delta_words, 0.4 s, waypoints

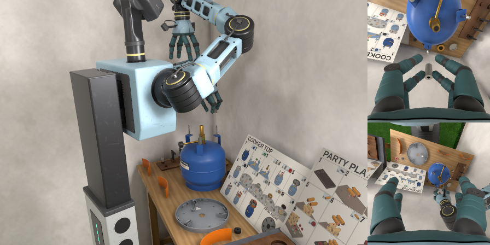R -5 128 1219, 0 100 0, -58 0 82, 112, tips 19 -66 131, 19 66 131, -19 66 131, -19 -66 131. L 112 392 1401, 17 98 11, -57 1 82, 22, tips 19 19 131, 19 -19 131, -19 -14 129, -19 14 129. Base. Camera 1466, -2 31 95, 100 5 0

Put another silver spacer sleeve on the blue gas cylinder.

R right 0 L right 3 down 38 near 3 open 1t500500501i500500500m500508497r500492497 B500500500
